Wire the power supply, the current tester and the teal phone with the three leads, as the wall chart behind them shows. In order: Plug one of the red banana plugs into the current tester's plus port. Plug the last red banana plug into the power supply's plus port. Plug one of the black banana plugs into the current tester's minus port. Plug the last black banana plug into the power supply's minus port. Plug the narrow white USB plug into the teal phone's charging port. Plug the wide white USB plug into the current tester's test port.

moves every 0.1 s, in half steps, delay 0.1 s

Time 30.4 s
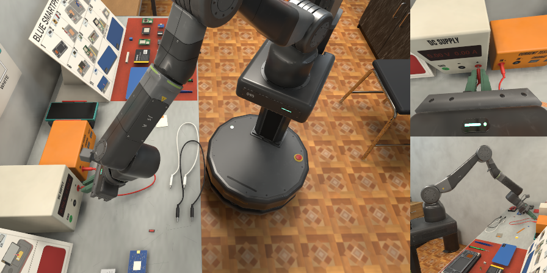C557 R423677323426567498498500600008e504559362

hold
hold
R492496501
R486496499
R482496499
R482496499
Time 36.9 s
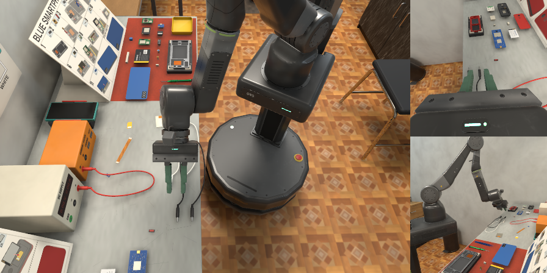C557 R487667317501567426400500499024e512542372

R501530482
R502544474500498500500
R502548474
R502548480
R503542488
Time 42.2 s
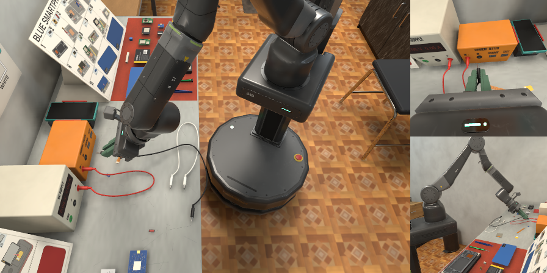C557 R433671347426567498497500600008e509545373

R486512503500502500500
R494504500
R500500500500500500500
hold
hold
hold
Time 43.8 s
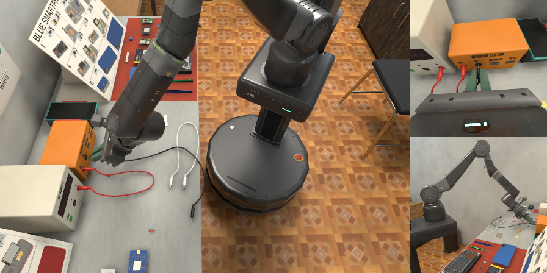C557 R423677347425566498497500600008e502553372

hold
hold
hold
R492498501
R486498499
R482498499
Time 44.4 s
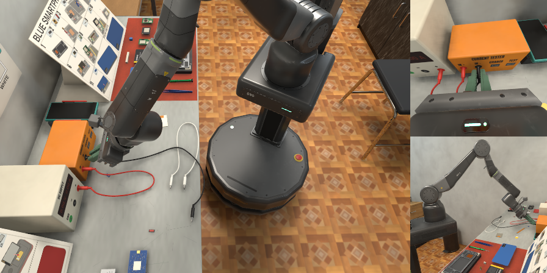C557 R423677347425566498497500600008e501553372

R480498500
R484498499
hold
hold
R490498499
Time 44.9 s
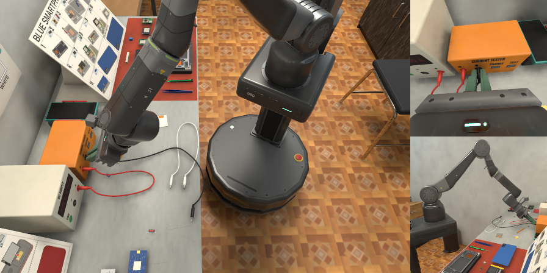C557 R422677347426567498497500600008e500553373

R496498500
R500498500
R504498500
R504498502
R504498502
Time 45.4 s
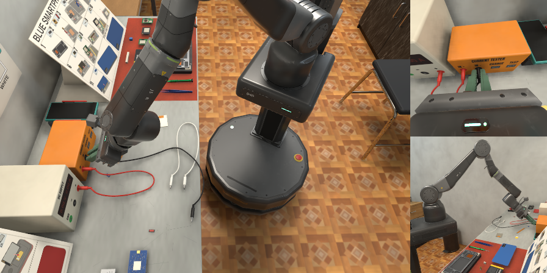C557 R422677347425566498497500600008e501553372

hold
hold
R502498500
R500498500500500500517
hold
hold
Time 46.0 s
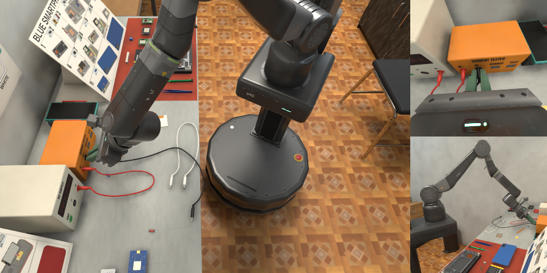C557 R422677347425566498497500600008e501553372

hold
hold
hold
R504496502
R510482501
R518466501
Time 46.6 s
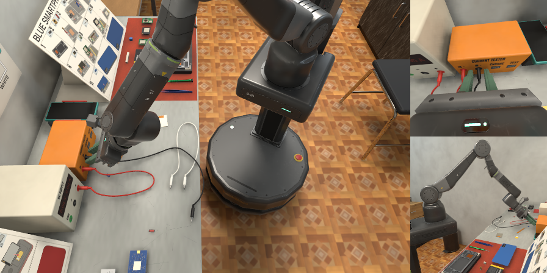C557 R422677347425566498497500600025e501552373

R532448497500498500500
R546440492502494500500
R555444485500486502500
R559458481500478504500
R553472480500476504500
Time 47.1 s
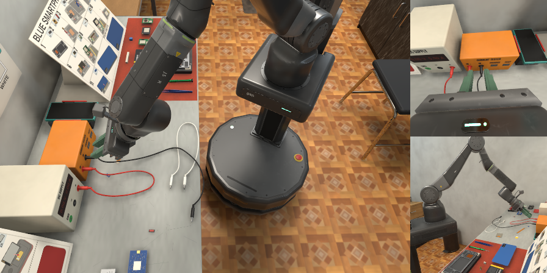C557 R432664345425565492489500599025e512540375

R543482480498478506500
R535488485498478506500
R531488487499478508500
R527488488497480508500
R527490486497480508500
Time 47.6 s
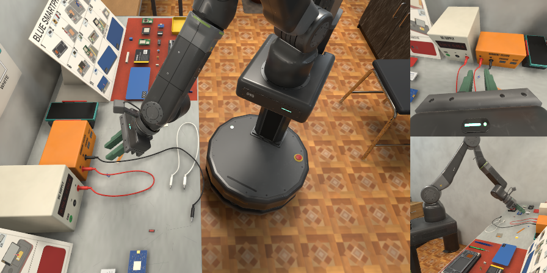C557 R442659340425561475469500595025e519537373

R529488486497480510500
R531488485497478510500
R535488483495476510500
R539488483495474508500
R545488480495470508500
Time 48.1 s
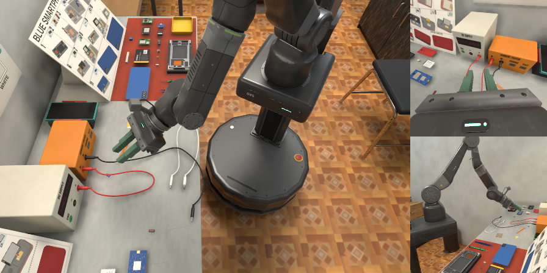C557 R451657336428553456448500585025e522537369

R550490478495466506500
R556494475496462502500
R558496477500462500500
R557496479504462498500
R555498480508462495500
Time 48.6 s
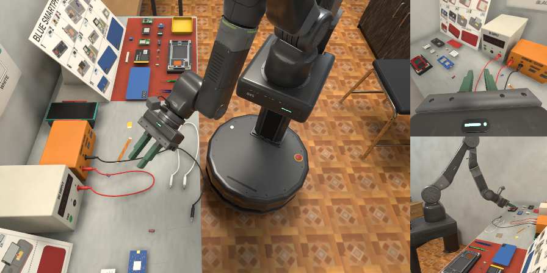C557 R464655330443551435425500566025e522536370

R555502481509464493500
R555504483511464493500
R555506485513464493500
R557508485514466495500
R565512481512466495500
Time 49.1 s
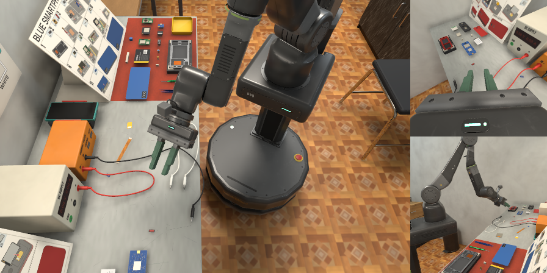C557 R479657325470561427407500538025e523533374

R570514476510466497500
R570520476508468497500
R562524477504474498500
R543528480502482500500
R527530486500490500500
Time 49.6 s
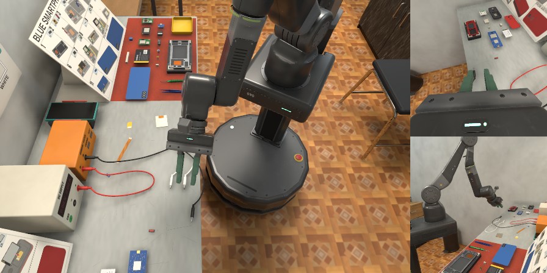C557 R496662319492567426401500512025e524536369

R513526491
R504520496
hold
hold
R502498502
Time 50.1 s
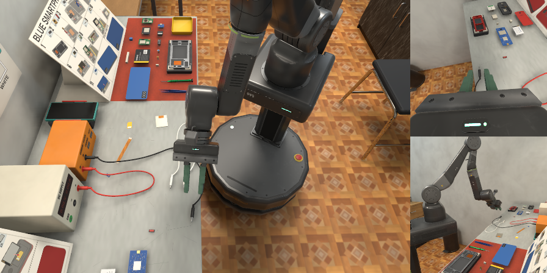C557 R498667317494567426400500509025e522540365

hold
hold
hold
R501514492
R501530482
R498544474
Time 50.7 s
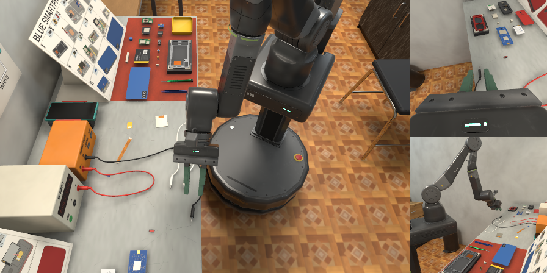C557 R498671315494567426400500509025e521543362

R498548474
R498548478
R501542486
R502534494
R502526500
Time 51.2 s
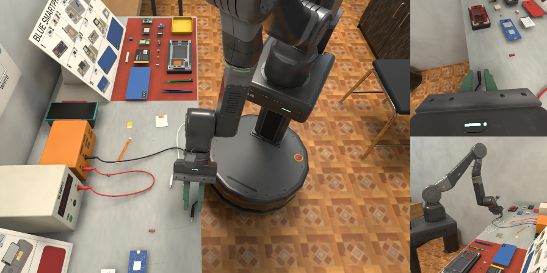C557 R498683310494567426400500509025e518554353

R500518500
R502514502
R502508502
hold
hold
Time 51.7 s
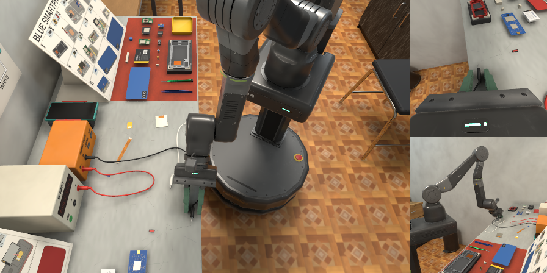C557 R498686310494567426400500509025e517557351

R500500500500500500475
hold
hold
hold
hold
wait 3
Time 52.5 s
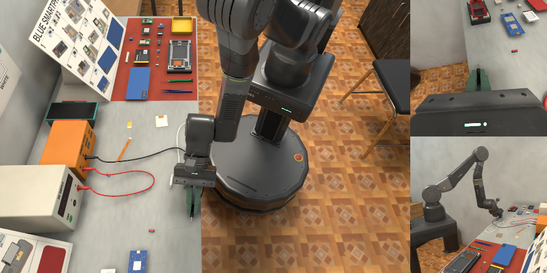C557 R497686310494567426400500509008e516557351

R502482502
R502462502
R498438500500504500500
R492422501500508500500
R486408501498516502500
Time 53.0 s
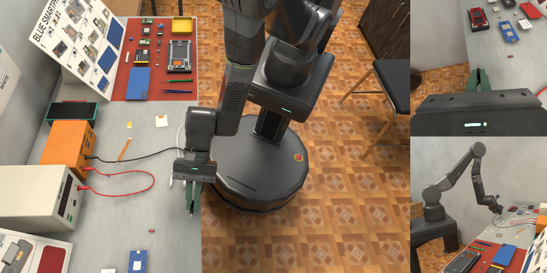C557 R497675309492567426401500512008e522546358

R482402501496522502500
R480416500492528503500
R478434500490534503500
R474450498488534505500
R470458500488534505500
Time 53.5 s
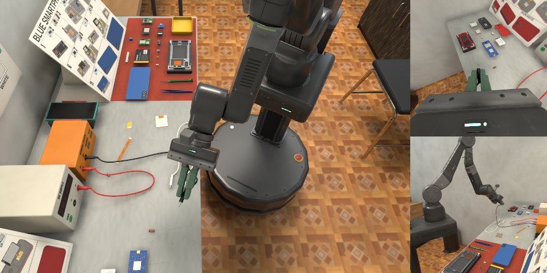C557 R491654309471561427407500537008e535532366

R464466501487534507500
R462470501489534507500
R456476504491534507500
R450480504493534507500
R446486506495532506500
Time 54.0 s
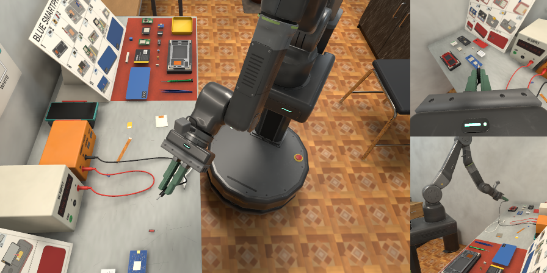C557 R479647310445552434423500564008e540530366

R446492506498532502500
R444498507500530500500
R446502506502528498500
R448504506504526496500
R450504506503524494500
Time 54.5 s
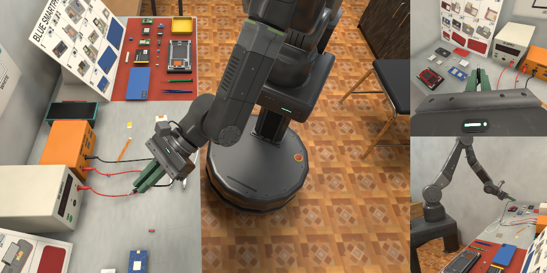C557 R464647311430552451443500582008e536532366

R454506506503520494500
R458508505503520494500
R464510505503520494500
R466512507503520492500
R466514507503522490500
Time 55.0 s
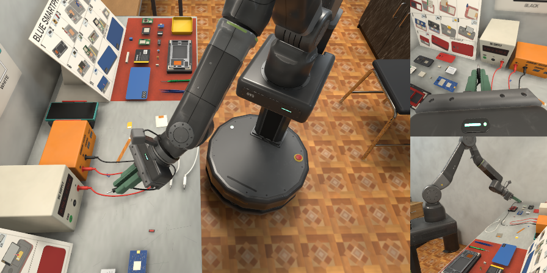C557 R452650312425558469462500592008e529534367

R466516505503524490500
R466522507503526490500
R466528507503530488500
R466542507501530490500
R466554505502528494500
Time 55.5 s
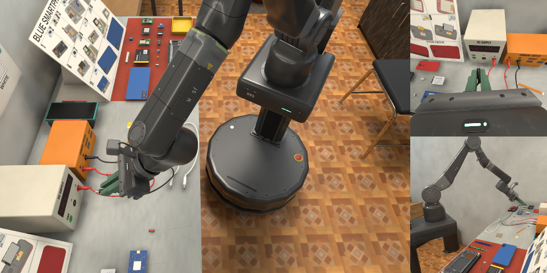C557 R443657313426566488485500599008e520542364

R466560503500522498500
R466556501500514500500
R468544503500508500500
R472532502
R480520502
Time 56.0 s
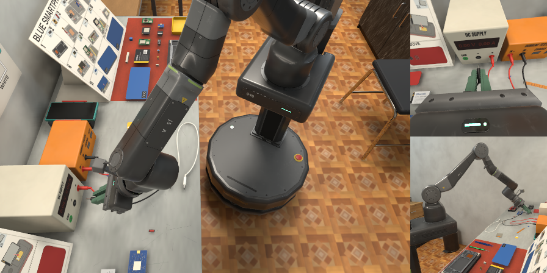C557 R434671313426567498497500600008e512555358

R486512499
hold
hold
hold
hold
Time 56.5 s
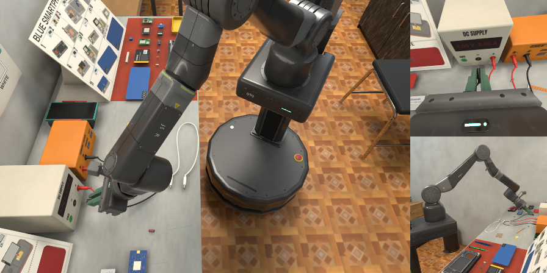C557 R432673313426567498497500600008e510557357

hold
R492508501500500502500
R482516501
R478518502500500502500
R480512504
R484506501498498502500
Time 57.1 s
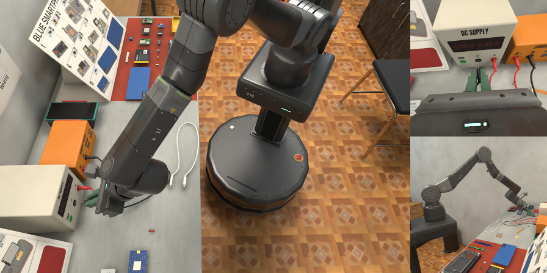C557 R428676313425566498497500600008e507561357

R488502501
R490498501
R488498501
R488498499
R488498501
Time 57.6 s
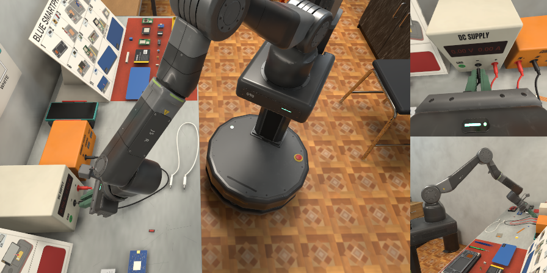C557 R425677313425566497496500600008e505562357

R492498501
hold
hold
R490498501
R484498499
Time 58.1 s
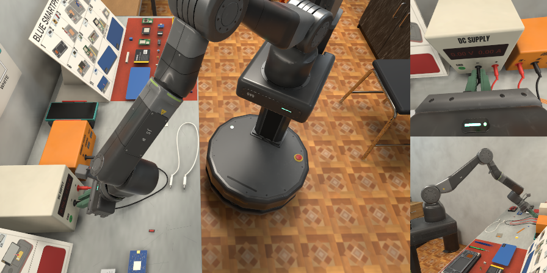C557 R423677313425566497496500600008e505563358

R482498499
R482498499500500502500
hold
hold
R490498501
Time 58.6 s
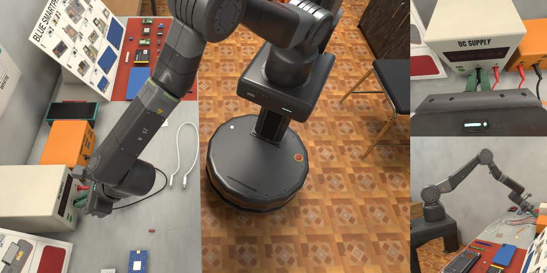C557 R422677313425566498497499600008e504563358

R496498500
R500498500
R504498502
R504498502
hold
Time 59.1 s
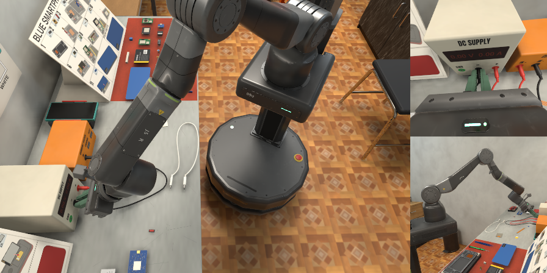C557 R422677313424565497496500600008e505563358

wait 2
R502498502
R500498502500500500514
R500498500500500500513
R500498500
hold
R502494502
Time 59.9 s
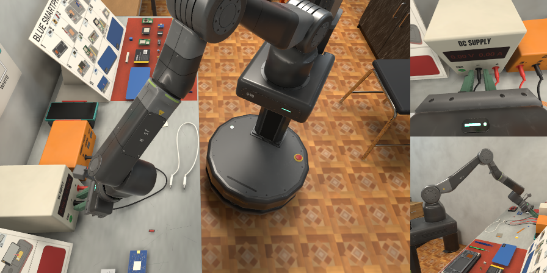C557 R422677313424565497496500600021e505563358

R508482501
R516466503
R531448506
R543440513500496500500
R554444520500488502500
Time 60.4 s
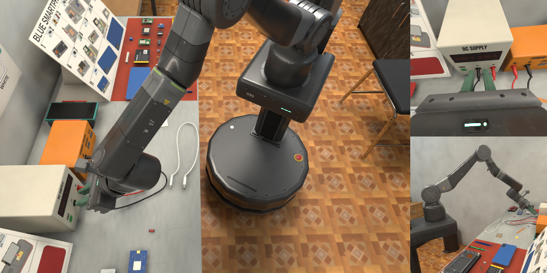C557 R428667314424565496495500600021e510554361

R556456526500480504500
R550468524498478506500
R540478521499478508500
R534486517499480508500
R529488516499482510500
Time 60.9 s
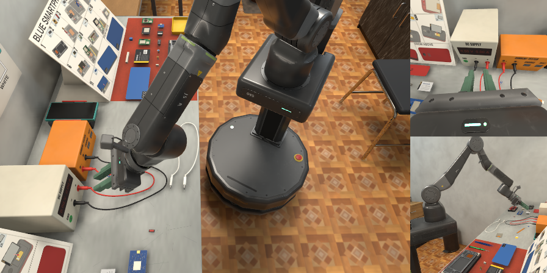C557 R440660320423561481476500597021e519542365

R527488514499484510500
R525488514497484510500
R523488514497484508500
R525488512497484508500
R527490514497484508500
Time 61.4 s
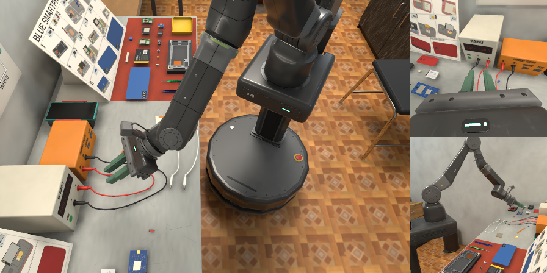C557 R446657323422554467461500592021e523539365

R529492516497482508500
R534492517497480506500
R538492517498478504500
R542492519500474502500
R544496523502472498500
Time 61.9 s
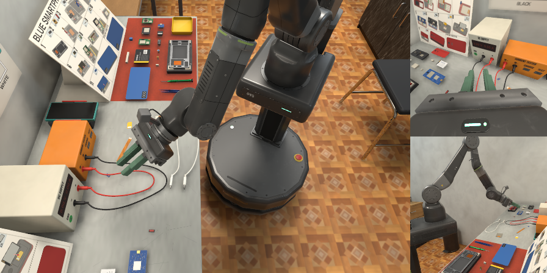C557 R455655328429550451443500582021e525537366

R550500526503470494500
R552502528507470491500
R554504528511468489500
R557508529513468487500
R563512535513468489500
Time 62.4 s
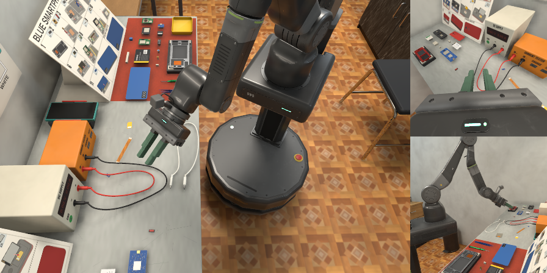C557 R469656335450560438422500563021e525532374

R567516539511468491500
R565522537509472493500
R559526531506478498500
R542530521502484500500
R523532508
